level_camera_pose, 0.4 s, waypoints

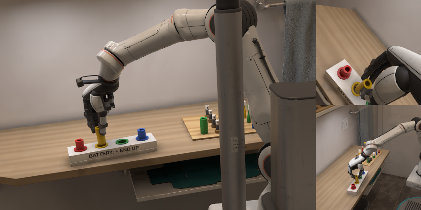R -242 532 1412, 1 100 0, -54 1 84, 19, tips 21 45 176, 34 85 179, 9 85 177, -15 61 79, -31 59 72. Camera 639, -3 31 95, 100 8 0
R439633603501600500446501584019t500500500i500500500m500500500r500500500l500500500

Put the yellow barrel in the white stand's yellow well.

R440635603493600498446498584004t502512497i499492498m500495498r500501500l501500500
